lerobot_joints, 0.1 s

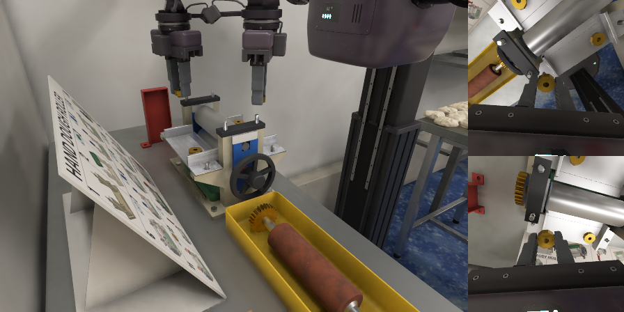R joints 127 19 -128 99 -61 31 -32, 494 -95 216, 0 0 -100, -32 95 0, 26. L joints 122 24 -109 118 -71 23 142, 385 53 224, 0 0 -100, -66 -75 0, 26. Torso joints 785. Base. Camera 696 526 391, -42 -78 -47, -88 48 -1
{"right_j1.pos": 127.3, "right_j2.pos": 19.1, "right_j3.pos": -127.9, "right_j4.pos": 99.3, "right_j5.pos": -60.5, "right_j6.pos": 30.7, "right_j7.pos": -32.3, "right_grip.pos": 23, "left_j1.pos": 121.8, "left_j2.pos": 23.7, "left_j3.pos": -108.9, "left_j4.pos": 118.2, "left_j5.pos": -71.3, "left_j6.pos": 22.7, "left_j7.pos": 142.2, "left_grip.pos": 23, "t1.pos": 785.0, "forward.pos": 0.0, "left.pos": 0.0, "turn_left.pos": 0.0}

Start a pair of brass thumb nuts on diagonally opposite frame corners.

{"right_j1.pos": 128.5, "right_j2.pos": 20.0, "right_j3.pos": -128.1, "right_j4.pos": 100.7, "right_j5.pos": -60.7, "right_j6.pos": 31.1, "right_j7.pos": -57.3, "right_grip.pos": 16, "left_j1.pos": 123.5, "left_j2.pos": 24.5, "left_j3.pos": -110.8, "left_j4.pos": 117.8, "left_j5.pos": -70.3, "left_j6.pos": 23.8, "left_j7.pos": 154.7, "left_grip.pos": 16, "t1.pos": 785.4, "forward.pos": 0.0, "left.pos": -0.1, "turn_left.pos": 0.0}
